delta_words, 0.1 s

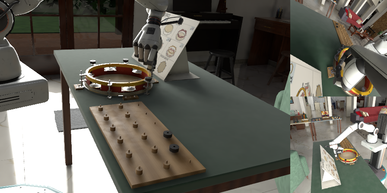R 50 371 1208, 0 100 -1, -24 -1 -97, 8, tips 23 45 154, 25 85 156, 9 63 90, -14 60 80, -31 59 72. Base. Camera 426, 2 38 92, 100 -6 0

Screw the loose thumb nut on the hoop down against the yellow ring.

R right 1 ccw 1 close 8t502506498i501495498m500501499r500500500l501500500 B500500500
